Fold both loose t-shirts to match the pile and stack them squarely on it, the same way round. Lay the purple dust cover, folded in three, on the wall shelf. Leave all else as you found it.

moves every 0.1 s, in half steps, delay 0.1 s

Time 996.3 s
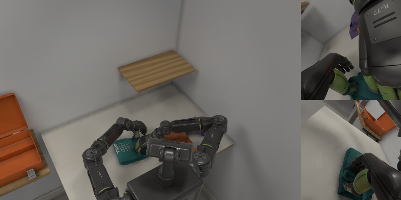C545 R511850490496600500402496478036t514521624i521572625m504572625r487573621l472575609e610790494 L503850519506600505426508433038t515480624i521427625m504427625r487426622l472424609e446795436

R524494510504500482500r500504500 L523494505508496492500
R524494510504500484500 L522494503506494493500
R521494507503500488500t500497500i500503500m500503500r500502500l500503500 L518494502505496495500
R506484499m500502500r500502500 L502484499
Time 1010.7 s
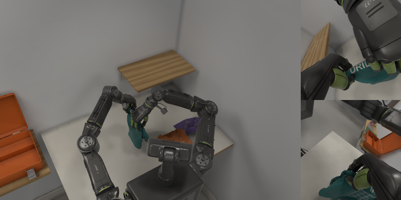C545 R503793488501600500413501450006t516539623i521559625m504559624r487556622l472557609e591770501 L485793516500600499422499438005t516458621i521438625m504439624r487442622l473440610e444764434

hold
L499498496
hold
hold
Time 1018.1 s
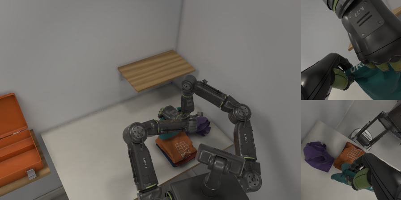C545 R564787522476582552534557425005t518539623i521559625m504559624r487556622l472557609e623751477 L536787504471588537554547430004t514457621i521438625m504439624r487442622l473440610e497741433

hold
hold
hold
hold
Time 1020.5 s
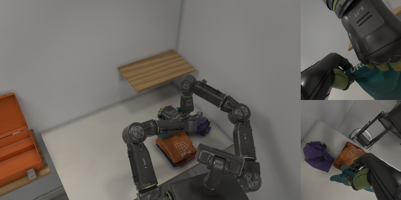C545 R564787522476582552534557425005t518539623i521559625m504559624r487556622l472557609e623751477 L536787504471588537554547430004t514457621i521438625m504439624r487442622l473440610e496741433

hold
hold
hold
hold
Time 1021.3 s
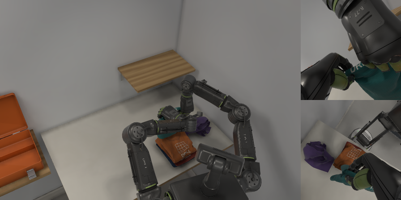C545 R564787522476582552534557425005t518539623i521559625m504559624r487556622l472557609e623751477 L536787504471588537554547430004t514457621i521438625m504439624r487442622l473440610e496741433

R494510527 L493510531
R493516529 L493516531
R497522520 L497522520
R501526506 L503526507
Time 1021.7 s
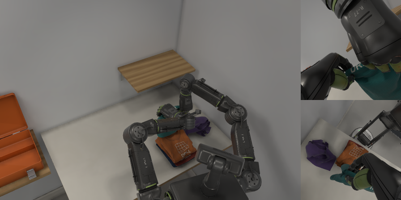C545 R563790528476582552534557425005t518539623i521559625m504559624r487556622l472557609e619754478 L534790511471588537554547430004t514457621i521438625m504439624r487442622l473440610e498744436

R505534497 L504536499
R505540495 L503540495e504518511
R504538491 L504540491e504516509
R505534487 L507534487e504514507
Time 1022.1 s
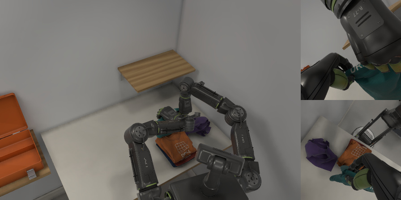C545 R563797529476582552534557425005t518539623i521559625m504559624r487556622l472557609e621757480 L535798511471588537554547430004t514457621i521438625m504439624r487442622l473440610e498747438

R509530479 L509530479e504514507
R515528473 L514528475e506512508
R517526469 L517526469e508510508
R520526468 L518526467e509508506
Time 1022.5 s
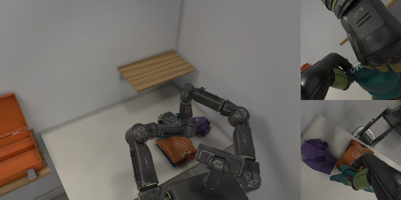C545 R565805525477582552534557425005t518539623i521559625m504559624r487556622l472557609e627760480 L537805508471588537554547430004t514457621i521438625m504439624r487442622l473440610e500750439

R517526469e533506497 L515528469
R515528471 L515528471
R515526473 L515526473e503530513
R515526473 L515526473e499540514
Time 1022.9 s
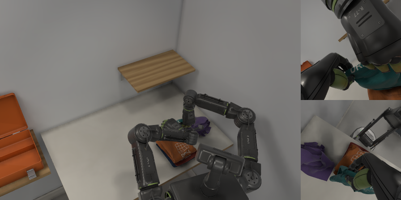C545 R570812519477582553534557426005t518539623i521559625m504559624r487556622l472557609e636762480 L542812501471588538554548430004t514457621i521438625m504439624r487442622l473440610e502754442

R515526471 L515528473e496548516
R515526471 L515526473e499548514
R512520476500500502500 L512520476e502538511
R510514484 L508514481e503528507
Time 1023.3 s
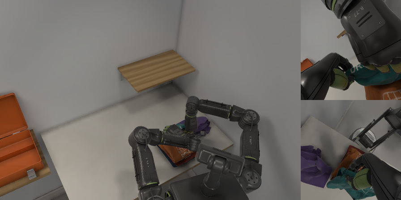C545 R573818513477582553534557426005t518539623i521559625m504559624r487556622l472557609e641764480 L545818495471588537554547430004t514457621i521438625m504439624r487442622l473440610e502764445

R504504491 L504506491500500498500e499516504
Le498508501
hold
hold
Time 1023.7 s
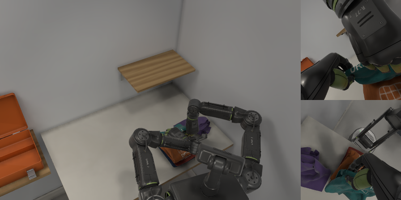C545 R574820512476582552533558425005t518539623i521559625m504559624r487556622l472557609e642765480 L546820494471588537554547430004t514457621i521438625m504439624r487442622l473440610e502766445

hold
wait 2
R500498500 L500496498
hold
hold
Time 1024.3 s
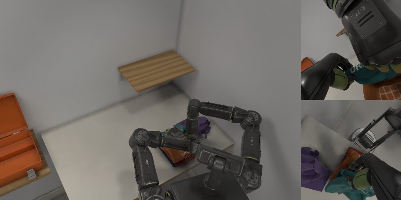C545 R574820512476582552534558425005t518539623i521559625m504559624r487556622l472557609e642765480 L547820494472588537554547430004t514457621i521438625m504439624r487442622l473440610e502766445

hold
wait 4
R502502492 L502504492
R506508485 L503510486e501522504
R509514479 L508516481e503538507
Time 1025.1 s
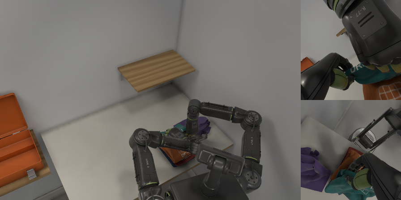C545 R575820511476582552533558425005t518539623i521559625m504559624r487556622l472557609e643765479 L547820493471588537554547430004t514457621i521438625m504439624r487442622l473440610e503766445

R512520476500498498500 L509520478e503544507
R512522474 L510522474e507530506
R512522474 L512522474e519506505
R512522474 L512524474e526496504
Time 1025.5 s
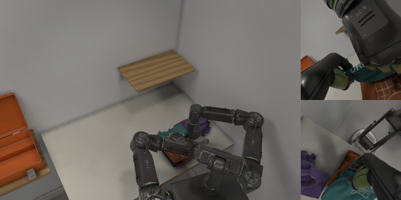C545 R578826506476582553535558426005t518539623i521559625m504559624r487556622l472557609e647767479 L550826488471588537554547430004t514457621i521438625m504439624r487442622l473440610e505773447

R513524472 L512524474e524496503
R512522474 L512524474e524498503
R512522476 L512524476498500500500e522498503
R512524476 L512524476e522502503
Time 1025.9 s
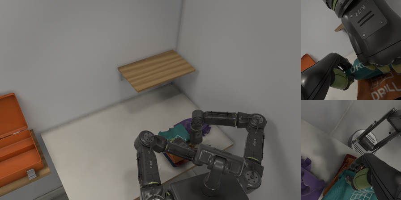C545 R581831501477582553534558426005t518539623i521559625m504559624r487556622l472557609e651769478 L553832483471588537554547430004t514457621i521438625m504439624r487442622l473440610e510773448

R512524474 L512524474e528500502
R512522474 L512524474e528500502
R512522474 L510522476e526504502
R509516479 L509516479e522502501
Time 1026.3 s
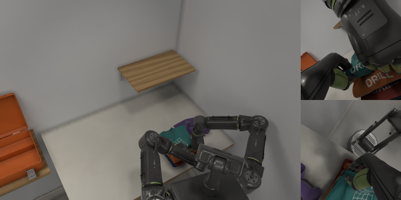C545 R584837496477582553535558426005t518539623i521559625m504559624r487556622l472557609e654772477 L555837479471588537554547430004t514457621i521438625m504439624r487442622l473440610e515773448

R506512485498500501500 L506512483e514502501
Le508500500
R499500496500500500500 L499500496
hold
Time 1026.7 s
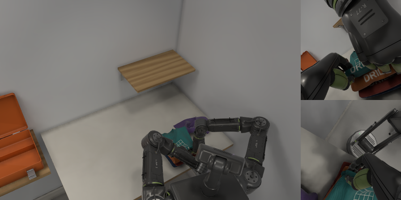C545 R585839494476582552534557425005t518539623i521559625m504559624r487556622l472557609e655773477 L556839477471588537554547430004t514457621i521438625m504439624r487442622l473440610e518773448

hold
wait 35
R501496496
R501496496499500498500t498510496i500493497m500499499r500502500l500502500 L499496496497500497500t502495498i499506498m501501499r500497500l499498500
R501494496495500497500t497498500i500501499m500505501r500508500l500508500 L499496494495500495500t501508502i499498500m500495501r500492500l499492500e485508501
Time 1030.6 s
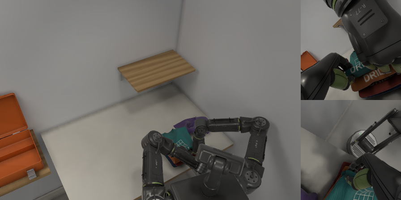C545 R585839494476582552534557425005t518539623i521559625m504559624r487556622l472557609e655773477 L556839477472589537554546430004t514457621i521438625m504439624r487442622l473440610e517773448

R501494496493500496500t497488501i500509500m500510501r501508499l500510500 L499494496493500494500t501518503i500492501m500490501r500488500l500489500e484514500
R501494496495500497500t497485501i500510500m500510501r501509500l500510500 L499494496493500494500t501520503i500490501m500490501l500489500
R501496496495500497500t498485502i500510501r500508500l500509500 L501494496493500494500t500516502r500493500e482512500
R501494496495500497500t499493501i500504500m500502500 L501496496495500497500t500507501i500497500m500498500
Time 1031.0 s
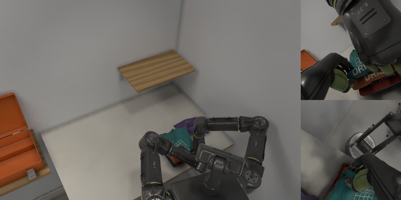C545 R585838494479585548536553423026t515528624i521568625m504568625r488565621l472568609e654772477 L557838476475592532556540427030t515474624i521430626m504430625r487431622l472428610e513775448

Rt500495500i500504500m500504500r500508500l500507500 L499496494497500497500t500504500i500497500m500497500r500495500l500496500
R501494494496500499500t500494500i500506500m500507500r500508500l500508500 L497494493495500495500t500505500i500494500m500494500r500493500l500493500
R504492493495502497500r500507500 L498492491493500494500e484510498
R504488491491502496500 L499490487490500491500e480514497
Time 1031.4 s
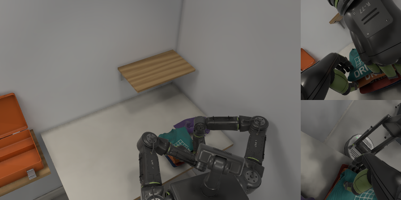C545 R586837493480587545536549421040t515520624i521574625m504574625r488575622l472577609e653772477 L557838475478594528557535426042t515481624i521425626m504425625r487424622l472422610e510777448

R507488489489502495500m500501500 L497488485488500491500e472512498
R506488491491502496500 L496488489490500491500
R504490493493502496500i500501500m500501500r500501500l500501500 L498490491491500494500
R501484496495504497500 L494482490493500494500
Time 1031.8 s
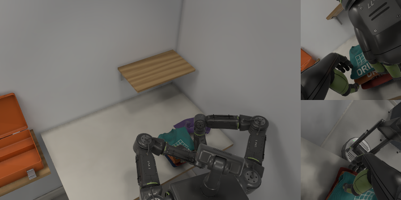C545 R587836491483591538537542417045t514517625i521576625m504576625r487577622l472579609e653772477 L557836472484597520559526423046t515483625i521423626m504423625r487422622l472420610e506778448

R502470500495506497500 L488470491493500494500
R500458502493510496500 L478458491491500494500e470454489
R497450505493512496500 L472450487490502491500e463428481
R496452509495514497500 L467452484492502492500e456426476
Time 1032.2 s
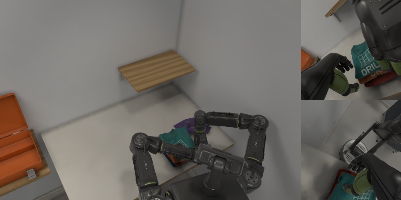C545 R588829492487593534533537413046t514517625i521577625m504577625r487578622l472580609e652768477 L554829471489598514560518422046t515483625i521423626m504423625r487422622l472420610e499769445

R497460512496516499500 L463460483493504496500e459434472
R496464516496518499500 L456464486496504499500e459432466
R494466519498518500500 L452466487496506499500e452434458
R491468521498518500500 L445468487497506497500e443452454
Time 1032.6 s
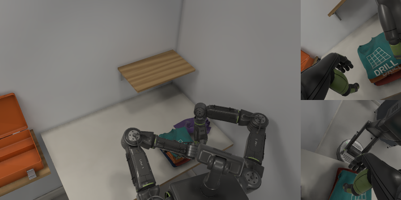C545 R588821494492594532524533409046t514517625i521577625m504577625r487578622l472580609e651766477 L547822468492599510558513420046t515483625i521423626m504423625r487422622l472420610e492758440

R488472524499518498500 L441472488499506498500
R487478530500516498500 L435478489498504500500
R486484532500516500500 L434482491498504500500
R490490526500514500500e481492504 L445488491498504500500
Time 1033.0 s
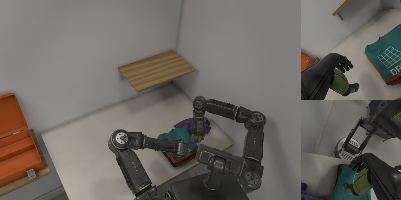C545 R585815501497595532510532406046t514517625i521577625m504577625r487578622l472580609e646764478 L533816465494599508555510417046t515483625i521423626m504423625r487422622l472420610e474751427

R494494519500510500500 L459492492498504500500
L479496495
R500496500
R500498498500500500500
